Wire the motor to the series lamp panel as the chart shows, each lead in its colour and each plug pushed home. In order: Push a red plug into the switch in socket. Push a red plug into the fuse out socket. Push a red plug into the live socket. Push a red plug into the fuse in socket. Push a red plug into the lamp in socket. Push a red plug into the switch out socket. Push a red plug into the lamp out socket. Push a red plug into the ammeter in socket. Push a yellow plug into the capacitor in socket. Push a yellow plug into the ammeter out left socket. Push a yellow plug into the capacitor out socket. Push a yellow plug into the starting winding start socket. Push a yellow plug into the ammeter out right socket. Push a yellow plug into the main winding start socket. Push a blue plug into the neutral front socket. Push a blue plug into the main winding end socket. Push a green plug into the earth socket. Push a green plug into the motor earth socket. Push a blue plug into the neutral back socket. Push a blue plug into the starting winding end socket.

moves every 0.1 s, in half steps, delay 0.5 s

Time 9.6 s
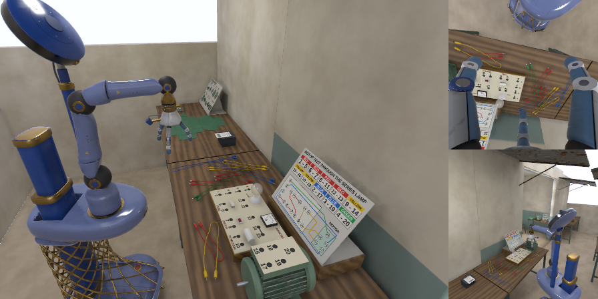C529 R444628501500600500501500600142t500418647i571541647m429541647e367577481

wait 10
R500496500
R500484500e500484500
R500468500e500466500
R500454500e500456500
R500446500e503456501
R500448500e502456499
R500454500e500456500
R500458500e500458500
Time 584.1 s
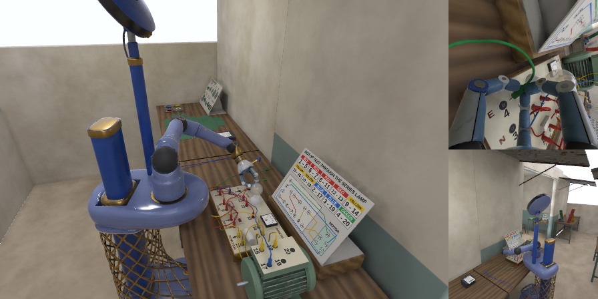C529 R543704526550557435449459424008t500486634i507507631m493508631e440632559

R496504505
R490510507
R490514510
R491514509502500499500
R495510503
R495508496
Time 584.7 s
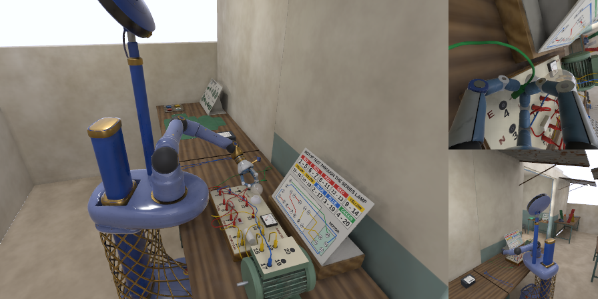C529 R543705526550557435449459424008t500486634i507507631m493508631e440632559

R498508492
R498508492
R499508494
R498506496
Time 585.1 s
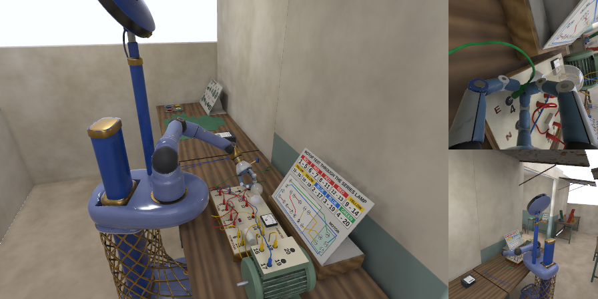C529 R541707528550558435449460424008t500486634i507507631m493507631e439634559

hold
R498502501
Rt500508495i496495497m503495497
hold
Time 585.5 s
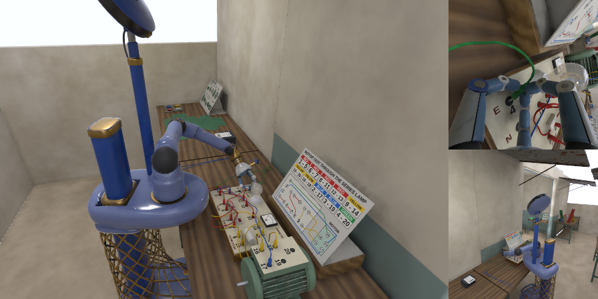C529 R541709527550558435449460424008t500486634i508507631m493507631e438635559

hold
hold
hold
R497500504
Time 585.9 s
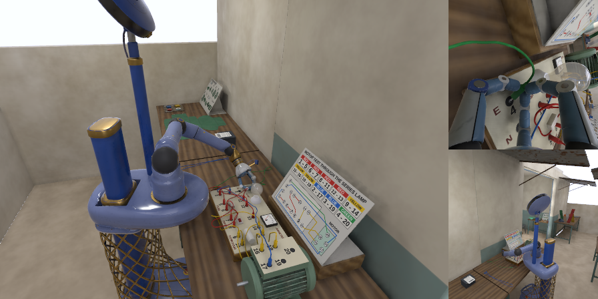C529 R541709526550558435449460424008t500485634i508507631m493507631e438635559

R495500507
R490498512506498499500
R487496514516496500500
R486496512529492503500
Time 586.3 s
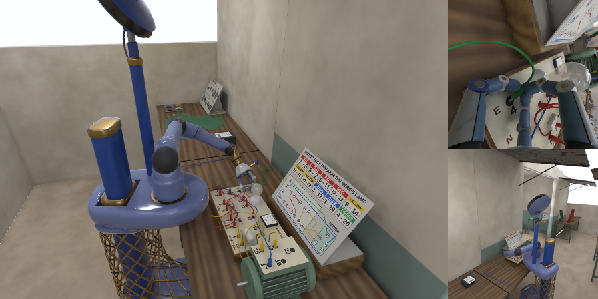C529 R541709527550558435449460424007t500485634i508507631m493507631e438635559

R486500508540488508500
R488500502546490514500
R490500498547492520500
R494502497544494527500
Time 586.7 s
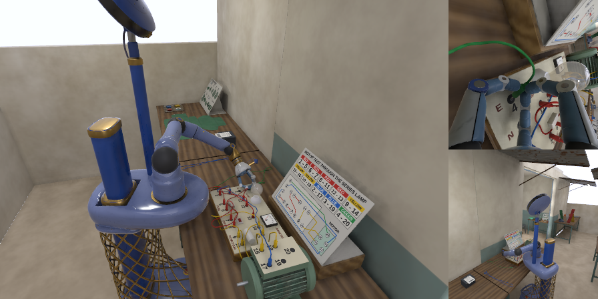C529 R540709528551560438449463423008t500486634i509507632m494508632e438634559

R494500494540496533500
R498498496536498538500t500508495i495494496
R501498497533498541500m503492496
R499496498528498544500
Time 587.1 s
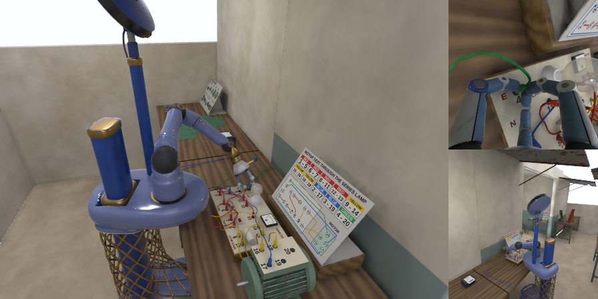C529 R538708530549578461457483412008t500486634i508507631m495509631e440614556

R496496497523500542500m503493496
R496498500515500533500m504495496
R494500501509500525500m504498497
R496502500505500513500i495494496m503497497
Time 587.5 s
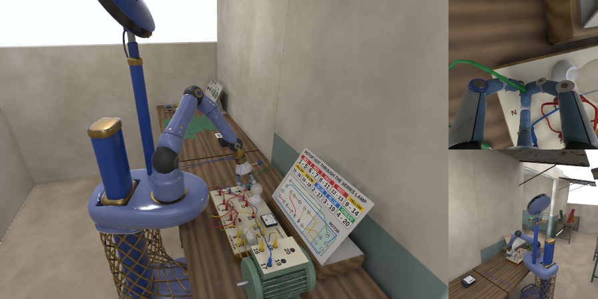C529 R536709530526596488461499408008t500486634i508507631m494509631e471584534

R497502499503500505500t500507496i495495496m502497498
Rt500505497i496495497m500498499
Rt500506497m501497499
Ri495494496m502497498
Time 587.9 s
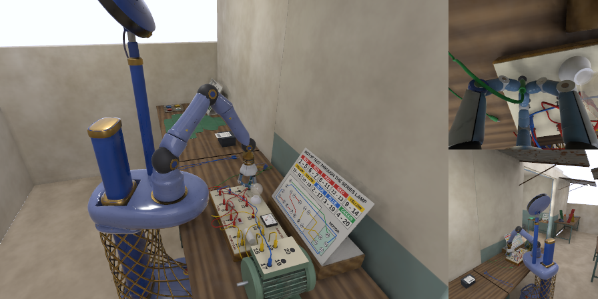C529 R534709530502600499461500408007t500486634i509508632m494506631e484582523

Rt500507496i494494495m503496497
hold
R502500499
R504502500
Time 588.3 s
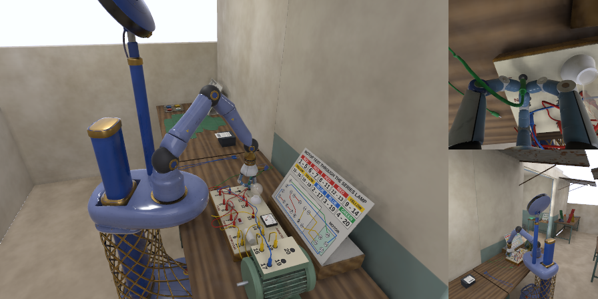C529 R534709530500600500461500408007t500487633i510508633m493506631e485582523

hold
R502504499
hold
R500504500
hold
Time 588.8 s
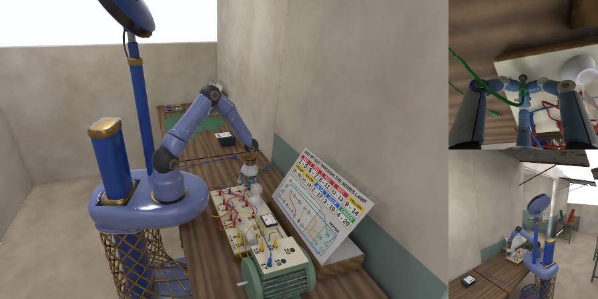C529 R534709530500600500461500408007t500487633i510508633m493506631e485582523

Ri494494495
hold
hold
Rt500506496i495494495m502497498
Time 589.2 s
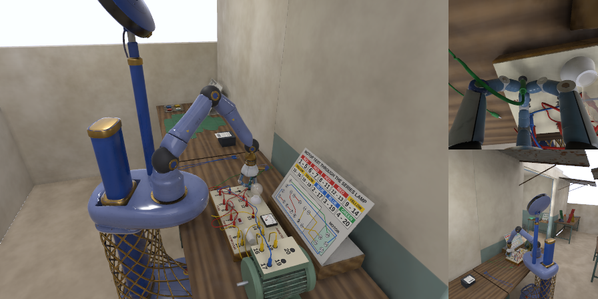C529 R535709530500600500461500408007t500487633i509508633m494506630e486583523

R500498500t500502498i499497498m497500500
R500492500t500497499i505500500m492503502
R503486501t500495499i506501500m491503502
R503482501t500495500i506501500m493503502
R503484501t500497500
R500490500t500499500i501501500
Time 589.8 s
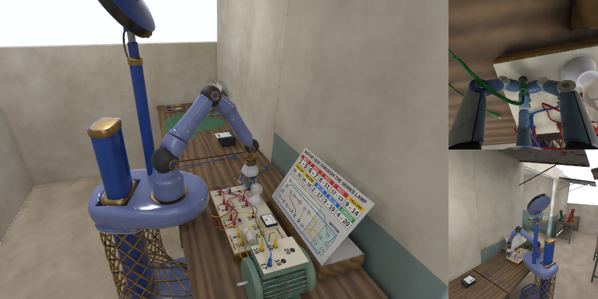C529 R535710530500600500461500408007t500487633i509508632m494506630e486583523

hold
hold
hold
R501498502t500505500i496497500m504498500
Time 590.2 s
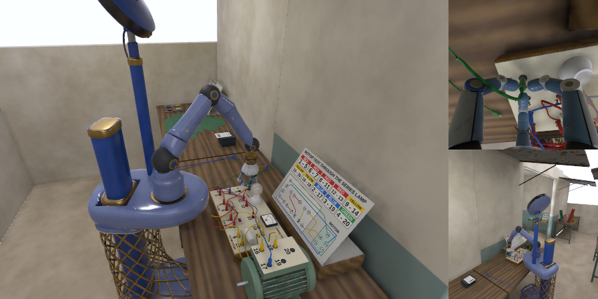C529 R535707530500600500461500408019t500482632i515509632m485508632e485581522

R501496502
Rt500505500i496497500m505498500
Rt500504500i496498500m505497500
Rt500504500i496498500m504497500
Rt500504500i496498500m504497500
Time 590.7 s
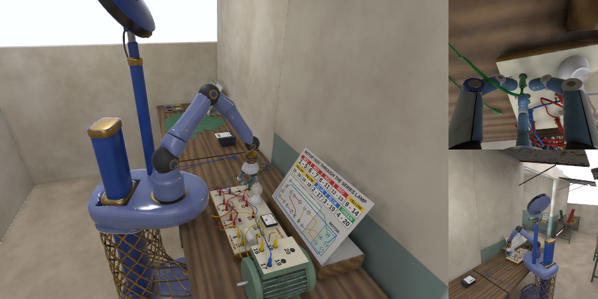C529 R535706530500600500461500408021t500481632i516509632m484509633e484581522

R497500499t500504500i496497500m505497500
R496502497t500499500i499500500m505498500
R496508497t500500499i499499499m501500499
R499514498t500506496i492495494m507496494
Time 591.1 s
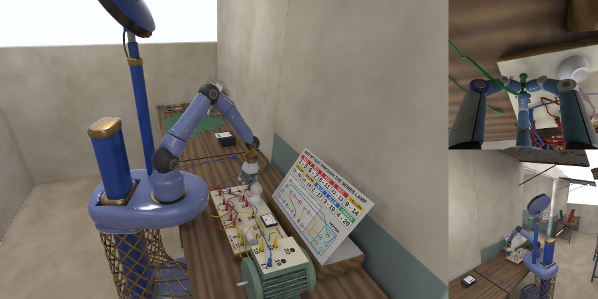C529 R535706530500600500461500408007t500489632i510506633m490506633e484581522

R500516500t500511493i486492488m513493488
R500518500t500514490i482489484m517490484
R500520500
R500520500
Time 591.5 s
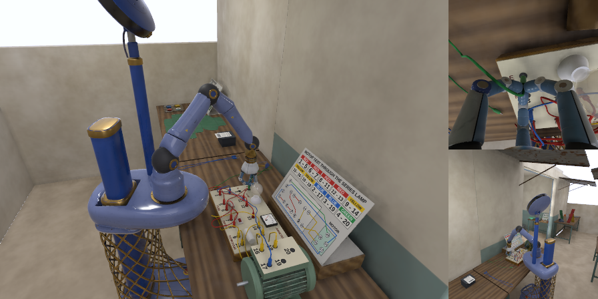C529 R535706530500600500461500408003t500490633i509505633m494503634e484580522

Rt500514491
Rm517490485
hold
hold
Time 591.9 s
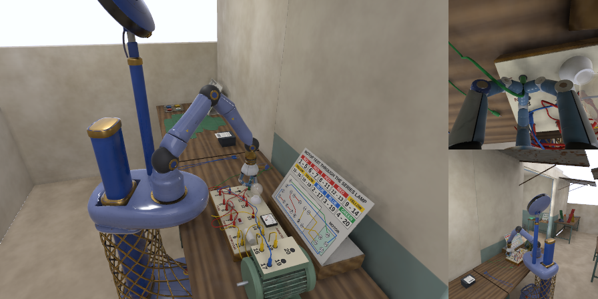C529 R535708530500600501461501408002t500490632i509505632m493504632e485582523

R499508498t500512492i484490487m515491487
R499500498t500502497i494496494m504497494
R500498500t500491501i506503499m492505499
R500496500t500488502i511506500m487507500
R500494500t500488502i512507502m486508503
R500494500t500494500i507504501m493504502
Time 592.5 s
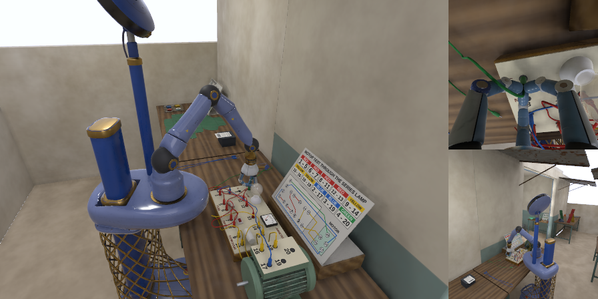C529 R535708530500600501461501408002t500490632i508505632m493504632e485582522

R500490500t500499499
R500482500
R499468498
R497454499
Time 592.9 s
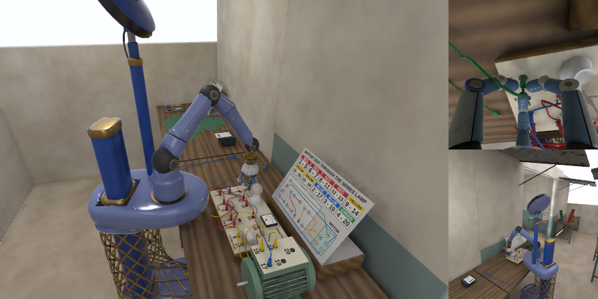C529 R535707530500600500461500408024t500479633i517510632m483509632e485582522

R492442502500492500500
R486434508500484500500
R468436512498468501500
R453448518498452501500
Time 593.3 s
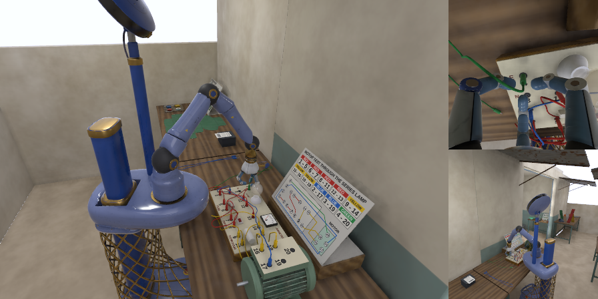C529 R535705530500600500461500408028t500478632i519511632m481511633e484580522

R438468524498438501500
R428490527500428500500
R425514529500424500500
R425532529499424503500
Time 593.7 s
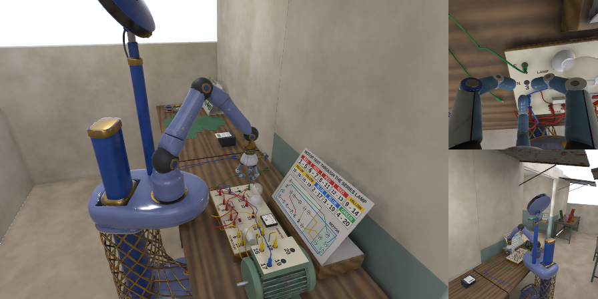C529 R533692531500600501469501405028t500478632i519511632m481511633e477573518

R425550529499424503500
R425562529501424502500
R425574529501424502500
R426578528501428502500
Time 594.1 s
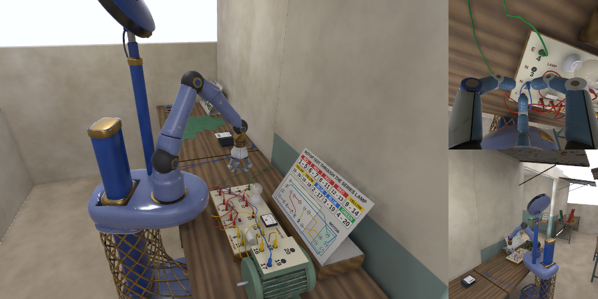C529 R517687537501600500524500403028t500478632i519511632m481511633e467565513

R438574524501438502500
R452562516503452501500
R472544511503470501500
R485526506502486499500
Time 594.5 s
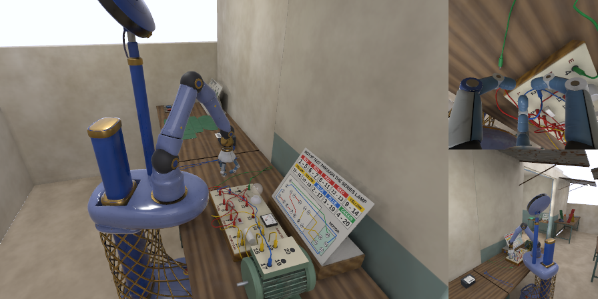C529 R502698543500600500568500426028t500478632i519511632m481511633e467566515

R495512503500496500500
R497504499500498500500
hold
hold
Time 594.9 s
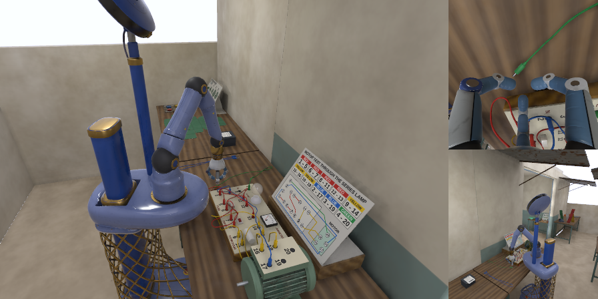C529 R490714547500600500593500462028t500478632i519511632m481511633e471575525

hold
R504510503500502500500
R505522504500504500500
R508534507500508500500
